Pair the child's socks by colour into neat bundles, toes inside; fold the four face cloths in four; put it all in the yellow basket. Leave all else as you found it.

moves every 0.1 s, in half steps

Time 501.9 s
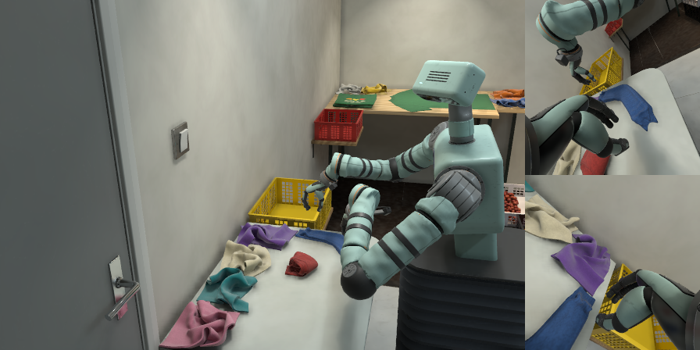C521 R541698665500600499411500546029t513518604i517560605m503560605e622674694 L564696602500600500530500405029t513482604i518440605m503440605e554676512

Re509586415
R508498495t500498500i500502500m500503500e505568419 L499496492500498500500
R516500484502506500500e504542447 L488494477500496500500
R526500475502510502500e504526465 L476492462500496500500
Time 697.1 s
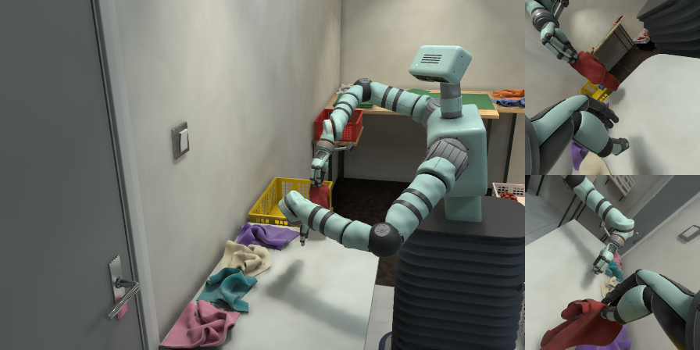C521 R545671657494600492439490421002t511528605i519541605m504544606e597605735 L528699610502600508479508403029t513481605i518440605m503440605e574663535

B501485500
hold
hold
hold
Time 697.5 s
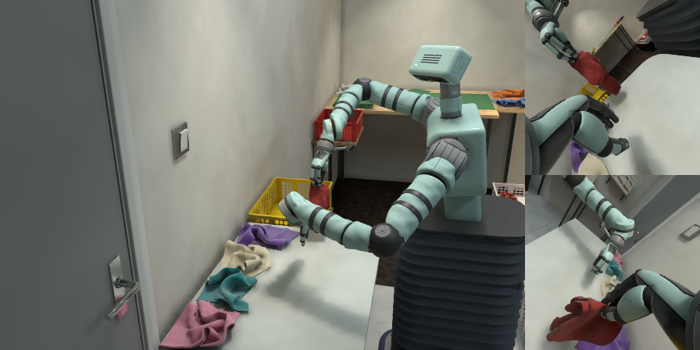C521 R544671656494600494439492421002t511528605i519541605m504544606e597605738 L527700609502600509479509403029t513481605i518440605m503440605e575663539

hold
hold
hold
hold
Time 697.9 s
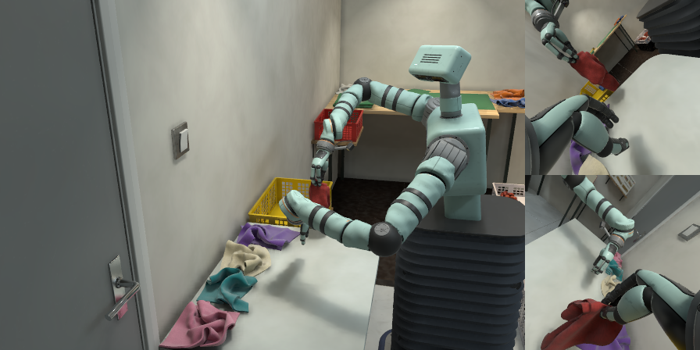C521 R545671658494600493439491421002t511528605i519541605m504544606e598606738 L528699611502600509479509403029t513481605i518440605m503440605e575663539

hold
hold
hold
hold
